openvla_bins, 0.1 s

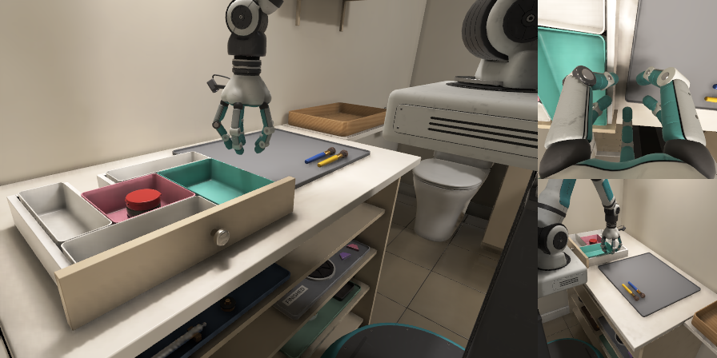R -52 -79 706, -4 93 38, 100 3 3, 53, tips 0 -35 146, 33 -11 146, 20 28 146, -20 28 146, -33 -11 147. Base. Camera 1103, 4 -92 -38

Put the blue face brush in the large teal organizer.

141 123 142 128 140 133 87 128 128 128 128 128 128 128 128 128 128 128 128 128 128 128 128 128 128
